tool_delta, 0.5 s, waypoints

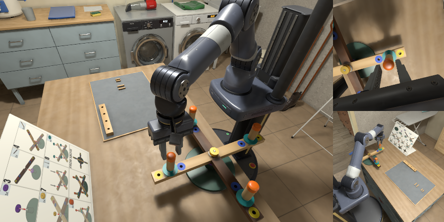R 22 452 317, 4 99 -10, -92 0 -39, 36. Base. Camera 636, 1 67 74, 100 -2 0

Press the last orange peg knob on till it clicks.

R501500496500487500500 B500500500
